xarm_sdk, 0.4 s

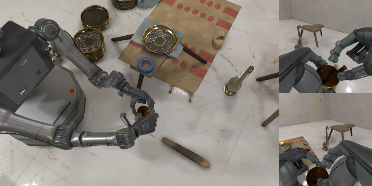R 742 185 541, -36 48 -80, 73 68 8, 35, tips 18 27 148, 28 79 149, 7 81 149, -12 48 76, -26 47 68. L 717 203 496, 45 -46 -77, -70 -71 1, 68, tips 18 -17 148, 28 -107 153, 7 -98 149, -12 -51 67, -26 -49 60. Camera 934 -191 1732, -21 36 -91, 86 51 0
right.set_servo_cartesian([742.3, 184.7, 541.3, 174.5, -36.7, 136.1])
right.set_gripper_position(260)
right.move_thumb(17.7, 27.4, 147.8)
right.move_index(28.0, 79.4, 148.8)
right.move_middle(7.5, 80.9, 148.7)
right.move_ring(-11.7, 48.4, 75.5)
right.move_little(-25.7, 46.9, 68.3)
left.set_servo_cartesian([717.3, 203.5, 495.7, 179.6, -40.0, -44.5])
left.set_gripper_position(505)
left.move_thumb(18.2, -16.9, 148.0)
left.move_index(28.0, -107.0, 152.8)
left.move_middle(7.2, -98.2, 149.4)
left.move_ring(-11.8, -50.8, 66.8)
left.move_little(-26.1, -49.5, 60.5)

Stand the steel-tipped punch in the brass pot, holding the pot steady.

right.set_servo_cartesian([746.0, 180.1, 563.0, 174.5, -36.7, 136.1])
right.set_gripper_position(241)
right.move_thumb(17.7, 30.3, 147.8)
right.move_index(27.9, 80.2, 148.7)
right.move_middle(7.4, 81.1, 148.7)
right.move_ring(-11.6, 48.2, 79.0)
right.move_little(-25.7, 47.0, 70.3)
left.set_servo_cartesian([717.1, 203.6, 496.5, 179.6, -40.1, -44.5])
left.set_gripper_position(394)
left.move_thumb(20.3, -32.9, 146.0)
left.move_index(27.0, -112.0, 150.7)
left.move_middle(7.4, -85.9, 147.1)
left.move_ring(-12.0, -51.1, 66.7)
left.move_little(-25.7, -49.5, 60.4)
